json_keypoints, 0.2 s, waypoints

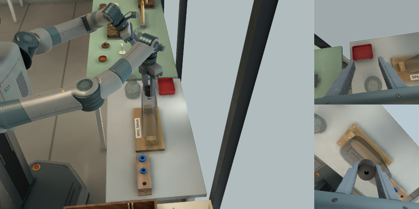R 660 181 265, 0 0 -100, 74 -67 0, 40. L 589 452 302, 53 12 -84, 22 -97 0, 60. Camera 824 -950 1272, -8 72 -69, 99 12 1
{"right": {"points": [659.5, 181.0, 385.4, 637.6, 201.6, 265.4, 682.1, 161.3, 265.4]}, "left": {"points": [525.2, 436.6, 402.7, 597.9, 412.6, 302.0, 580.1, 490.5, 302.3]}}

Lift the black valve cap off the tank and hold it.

{"right": {"points": [659.3, 180.9, 399.3, 641.7, 197.7, 279.3, 677.6, 165.2, 279.3]}, "left": {"points": [525.1, 436.8, 402.8, 597.8, 412.8, 302.1, 580.0, 490.6, 302.4]}}
